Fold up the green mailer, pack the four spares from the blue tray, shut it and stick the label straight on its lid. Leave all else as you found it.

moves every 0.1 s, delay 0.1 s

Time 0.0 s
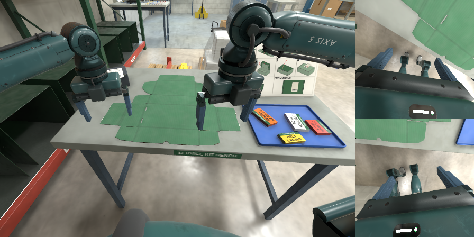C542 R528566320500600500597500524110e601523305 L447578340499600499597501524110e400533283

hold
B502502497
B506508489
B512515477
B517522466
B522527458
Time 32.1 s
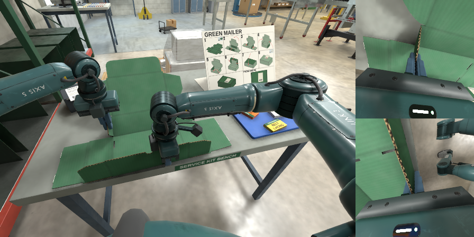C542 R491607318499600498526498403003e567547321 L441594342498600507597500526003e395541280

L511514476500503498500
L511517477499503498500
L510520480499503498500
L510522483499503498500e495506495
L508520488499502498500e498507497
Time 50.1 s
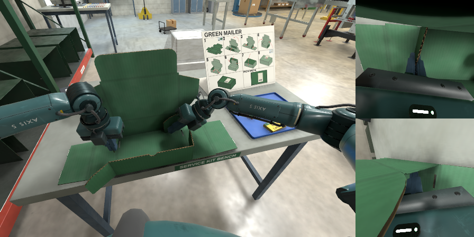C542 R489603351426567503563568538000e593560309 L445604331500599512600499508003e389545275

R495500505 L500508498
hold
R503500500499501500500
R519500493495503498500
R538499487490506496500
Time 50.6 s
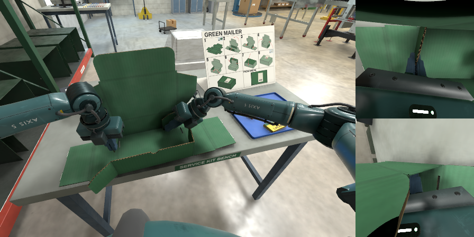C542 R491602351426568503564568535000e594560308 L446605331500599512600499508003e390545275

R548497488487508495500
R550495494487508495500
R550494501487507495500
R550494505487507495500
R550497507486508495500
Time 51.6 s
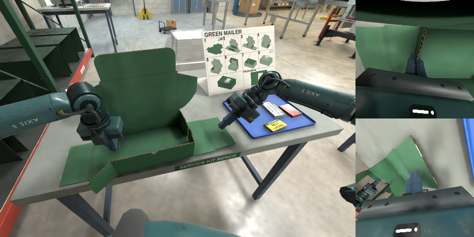C542 R544601353438577487578560484000e613550294 L445605331500599512600499508003e389545275

R529503505492505496500
hold
hold
hold
hold
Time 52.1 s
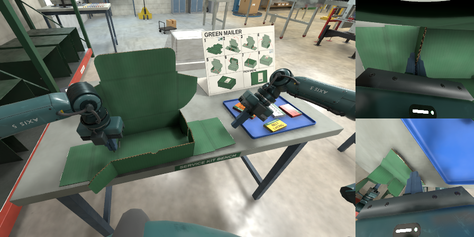C542 R552601354440578484579556476000e613549294 L445605331500599512600499508003e389545275

R498503504500499500500 L500505498500501496500
R496505507500498500500 L500502499501501492500
R496505508500498500500 L499499500502500490500
R495504506500498500500 L499496501503499490500
R488503501 L500496501
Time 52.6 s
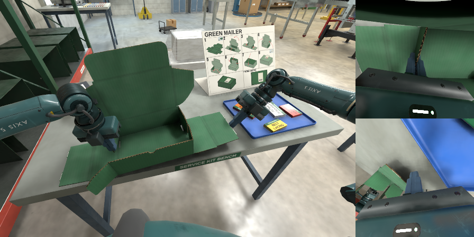C542 R550603357440578483580556478000e610551297 L445604331512598514599487508002e385547270

R479502496 L501498501502500497500
R475502493 L501500500
R476501493 L500500500501500500500
R484496496 L501501500499500503500
R492491498 L502501501498500507500
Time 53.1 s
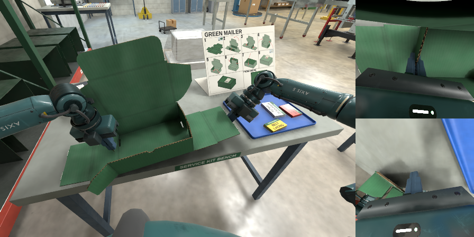C542 R539603354441578482580556478000e609552299 L445603331512598514599487508002e385547270

R497488499 L503501501498500509500
R496487499501499500500 L502500501498500508500
R491482498503496501500 L500500500499500505500
R484475497506493502500e499491503 L500500500500500503500
R479469495508490503500e498489504
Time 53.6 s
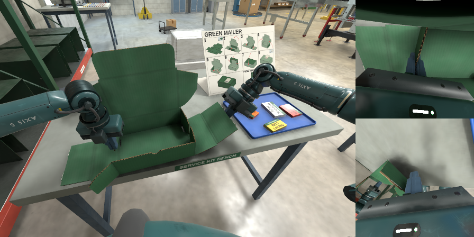C542 R535594353441579483580558485000e609549299 L446603331502599512600497508002e389545275

R476466494509488503500
R472467493509487503500
R468470492509487503500
R464476490509488503500 L499501500
R463481490508489503500
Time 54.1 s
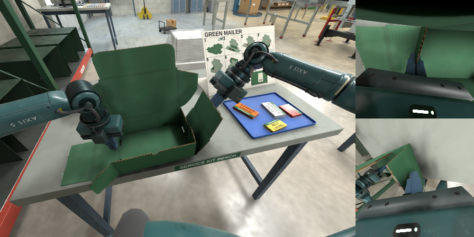C542 R520578349441579483578562514000e604545304 L446603331502599512600497508002e389545275

R466487491505493501500
R470493492503498498500
R473498493502500494500
R475501495503500489515
R479507498504500485500e472487517
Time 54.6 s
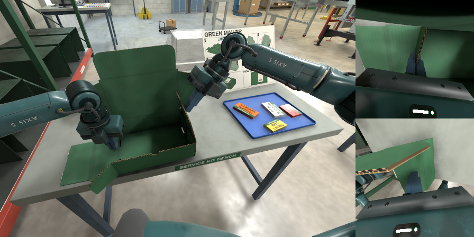C542 R504575345449584485581553523001e594543312 L446603331501599512600498508002e389545275

R483513499505500483532e473485515
R489517500505500483500e473488513
R493519502505500482531e473492512
R498519503505500482500
R501518504506500482525
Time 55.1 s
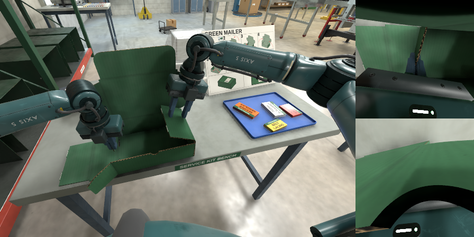C542 R499583345478597493594523526046e579537319 L446604331500599511600499509002e390545275

R504516505508500483500
R506516506510500486503
R506521505509500492500
R506527504507500498494
R507535505506500501500
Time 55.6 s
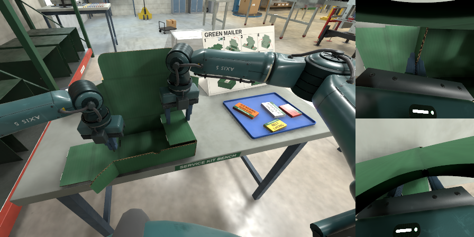C542 R500589349497600509596500527053e574535321 L446604332499599511600501508003e391545277

R507544506505500503491
R500503503499500500500 L500503503499500500500
R498503503497500500507
hold
hold
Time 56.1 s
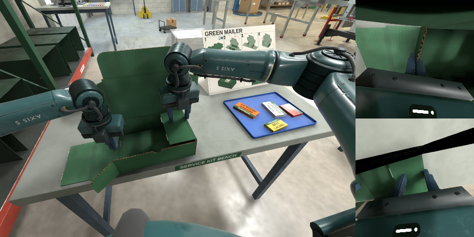C542 R501588349499599514596497527052e574534321 L446604331499600510600501508003e391545276

hold
hold
hold
R501502500
R501498500499500500522
hold
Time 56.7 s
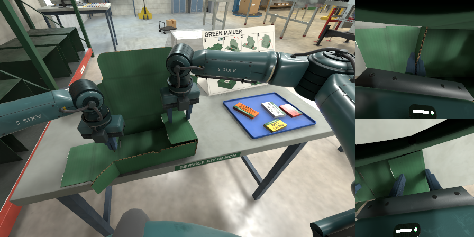C542 R501588349498599513596498527052e574534320 L446604331499600509600501508002e391545276

hold
hold
R500500500
hold
R501501500
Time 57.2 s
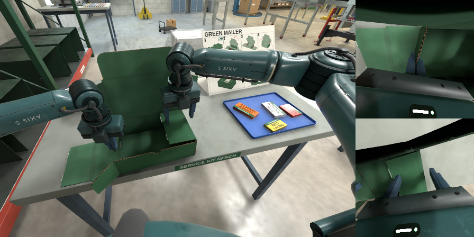C542 R501587349498599513596498527074e574534320 L446604331499600509600501508002e391545276

R504507502500500502500
R507513504500499503494
R507519504501499502500
R505524501502500501488
R504526501503500500500
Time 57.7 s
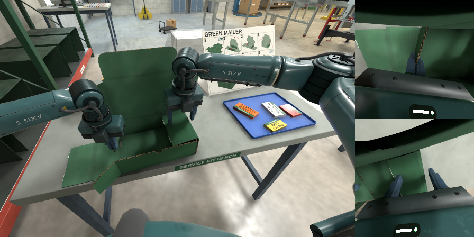C542 R503592350494599514596502528064e578538319 L446604331499600509600500507002e391545276

R505525501504500500488
R503521501504500501500
R502518502504500501460
R501511502506500501460
R501504501507500501461
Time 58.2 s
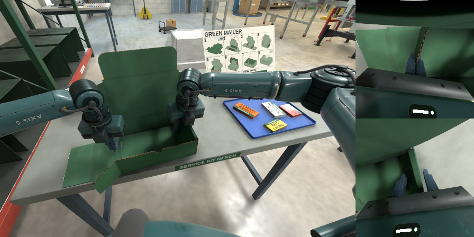C542 R504603351493597521596501528035e580542318 L446604331499600509600500507002e391545276

R500500501507500502500
R500500502508501502500
R499501501508501501500
R497501501508500501500
R497502501509500502500
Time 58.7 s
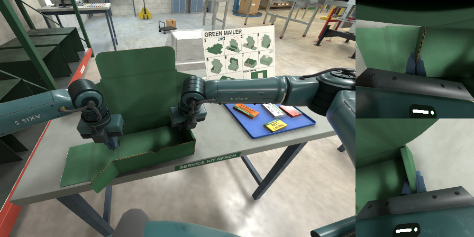C542 R505602351490594533596501528009e583542317 L445603332498599511600501509003e390544276

R496502501509500503500
R496502501508500503500
R496502501506500502500
hold
hold
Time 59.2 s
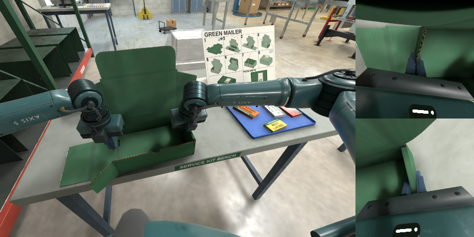C542 R505602352488592538596501528009e584543317 L445603332498599511600501509003e390544276

R497502500504500502507
hold
R497504500
R497505500
R497507499
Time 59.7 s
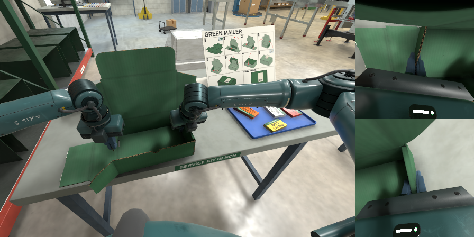C542 R504603352487591541596501529009e585543316 L445604331498600509600501509003e391545276

R498508499
R498510499
R498512499
R498512499500501500507
hold
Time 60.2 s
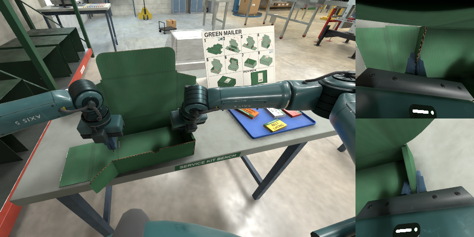C542 R504603352487590542596501528010e585544317 L445604332498600510600501509003e391545276

hold
hold
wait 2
L502500500500501500514
hold
L502500501
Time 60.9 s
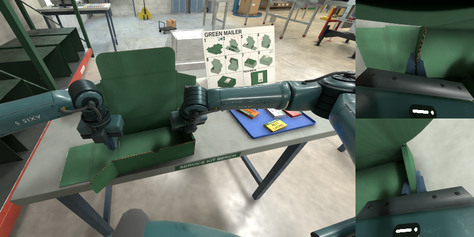C542 R504603352487590542596501528009e585544317 L445604331498600510600501509010e391545276

hold
L501502502505495501508
L501504505514484502500
L500505507518482502511
L499504510516490502500
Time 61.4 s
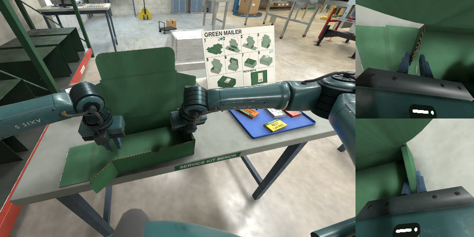C542 R504604352487590542596501528009e585544317 L446604333494597522597501523029e389545275

L508504512510497502500
L529503514
L538502516
L530501519
L519501520500500500500
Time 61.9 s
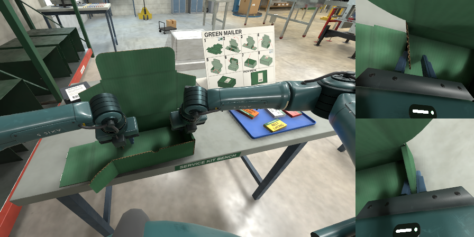C542 R504604352487590543596501528009e584544317 L457606340490594533596500528036e400547283

L512500522
L507500518
L503500509
L500500493499501498500
L497499475498501496500
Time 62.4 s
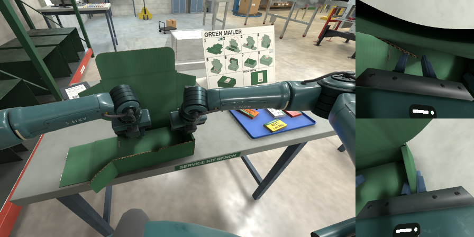C542 R504604352487590543596501528009e584544317 L462606347490594533596500528036e404547286

L493499463497501494500
L490499460496502493500
L483499463495502493500
L475500470495501493500
L467500475495501492500
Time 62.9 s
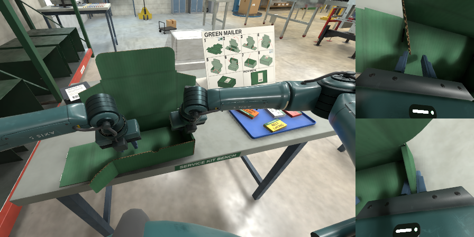C542 R504604352487590543596501528009e585544317 L456604328502596528596491525036e388548274

L463500480495502493500
L461500482496500491465
L460501480496497487500
L461501474496495485500
L468501467496495485500
